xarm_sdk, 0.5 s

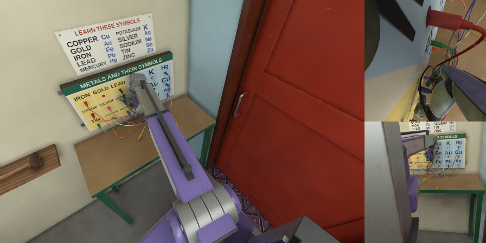R 792 -142 187, 55 68 -48, -14 -49 -86, 9, tips 18 27 105, 18 66 105, 6 35 84, -9 31 76, -18 32 66. Base. Camera 13 116 855, 48 -46 -74, -69 -72 0
arm.set_servo_cartesian([792.4, -142.3, 186.9, -118.9, -10.1, -33.5])
arm.set_gripper_position(81)
arm.move_thumb(18.4, 26.7, 104.5)
arm.move_index(18.0, 66.3, 105.2)
arm.move_middle(6.5, 35.0, 83.9)
arm.move_ring(-8.7, 31.0, 75.9)
arm.move_little(-18.2, 32.2, 66.5)
base.move(0.0, 0.0, 0.0)

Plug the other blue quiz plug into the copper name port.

arm.set_servo_cartesian([762.1, -151.6, 194.9, -118.9, -10.1, -33.4])
arm.set_gripper_position(86)
arm.move_thumb(17.4, 28.0, 103.6)
arm.move_index(17.7, 67.3, 104.8)
arm.move_middle(6.5, 35.7, 86.1)
arm.move_ring(-8.7, 31.7, 78.0)
arm.move_little(-18.1, 32.9, 70.8)
